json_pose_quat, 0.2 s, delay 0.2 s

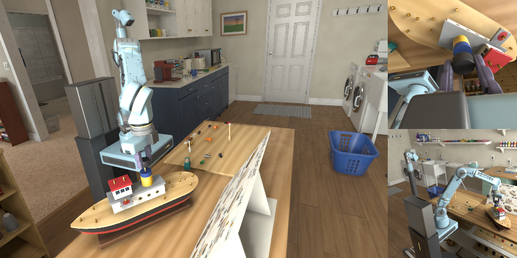R 442 -364 1051, 2 0 -100, 0 -100 0, 34. Base. Camera 840 -836 1390, -40 83 -39, 91 41 -6
{"arm": {"position": [0.442, -0.364, 1.051], "rotation": [0.002, 1.000, 0.000, 0.009], "gripper": 0.034}, "base": [0.000, 0.000, 0.000]}

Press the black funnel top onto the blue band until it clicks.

{"arm": {"position": [0.442, -0.365, 1.048], "rotation": [0.002, 1.000, 0.001, 0.009], "gripper": 0.000}}
